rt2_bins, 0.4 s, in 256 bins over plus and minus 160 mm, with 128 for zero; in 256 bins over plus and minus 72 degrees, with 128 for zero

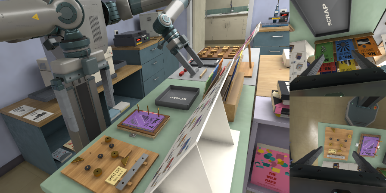R 503 -370 186, 0 0 -100, 0 100 0, 128. L 621 154 163, 63 2 -78, -4 100 0, 116. Camera 891 -651 431, -53 73 -42, 83 54 -11

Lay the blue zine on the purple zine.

0 128 128 128 128 128 128 0 145 150 116 129 116 128 24
